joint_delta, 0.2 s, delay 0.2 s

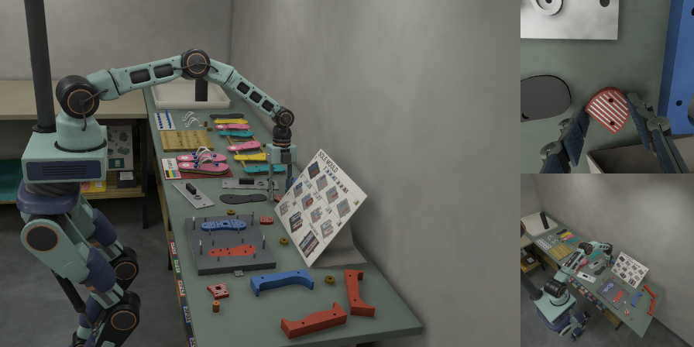R joints -15 72 -20 55 14 54 83, 687 31 761, 2 -13 -99, 99 13 1, 51. Torso joints 351. Base. Camera 169 -1477 1559, 25 87 -41, 97 -24 8

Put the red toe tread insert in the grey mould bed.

R498486499509499505499489 B500500500
